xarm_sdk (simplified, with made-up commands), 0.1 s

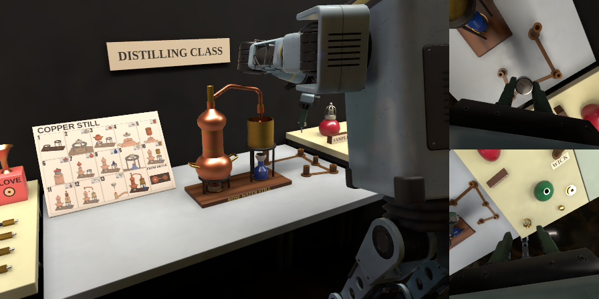R 483 -203 1127, 0 0 -100, 0 -100 0, 50. L 524 108 931, 8 15 -99, 90 -43 0, 32. Base. Camera -722 577 1257, 94 -12 -31, -14 -99 -4
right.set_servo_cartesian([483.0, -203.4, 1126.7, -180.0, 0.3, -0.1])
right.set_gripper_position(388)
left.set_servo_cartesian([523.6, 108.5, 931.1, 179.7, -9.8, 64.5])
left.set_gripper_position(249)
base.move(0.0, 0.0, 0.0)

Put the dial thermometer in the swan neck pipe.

right.set_servo_cartesian([483.0, -203.2, 1126.6, -180.0, 0.3, -0.1])
left.set_servo_cartesian([514.4, 142.2, 970.1, 180.1, -9.8, 64.6])
left.set_gripper_position(0)
base.move(-0.2, 0.1, 0.0)
